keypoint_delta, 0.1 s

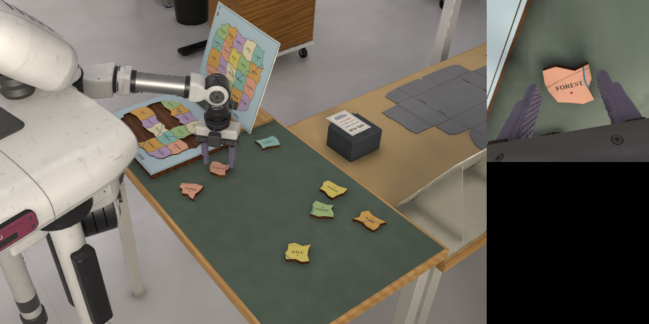R -71 943 1191, -1 100 0, 98 1 -22, 61. Base. Camera 973, 0 62 78, 100 1 0

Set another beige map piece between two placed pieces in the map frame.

R500504500500500499500500501 B500500500
